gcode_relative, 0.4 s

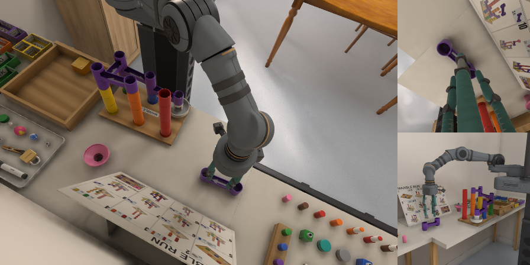R 474 443 98, 0 -1 -100, 100 -4 0, 56. Base. Camera 747 394 791, -49 -9 -87, -36 93 11

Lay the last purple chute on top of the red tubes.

G91 G1 X0.0 Y6.3 Z-14.3
